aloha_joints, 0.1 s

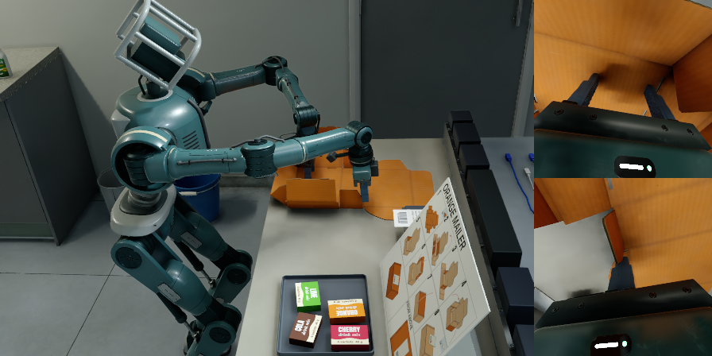R joints 95 6 -104 46 -81 80 -139, 620 -70 45, 9 0 -100, 3 100 0, 0. L joints 92 31 -99 101 90 -82 68, 448 100 15, 1 0 -100, 3 100 0, 80. Torso joints 343. Base. Camera 596 -1465 1001, -15 83 -53, 99 13 -9
[1.601, 0.541, -1.726, 1.758, 1.564, -1.425, 1.187, 0.73, 1.651, 0.105, -1.809, 0.806, -1.407, 1.396, -2.427, 0.00, 0.343, 0.000, 0.000, 0.000]

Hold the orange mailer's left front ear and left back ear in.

[1.569, 0.539, -1.744, 1.746, 1.541, -1.391, 1.180, 0.73, 1.657, 0.116, -1.808, 0.834, -1.406, 1.398, -2.410, 0.01, 0.342, 0.000, 0.000, 0.000]
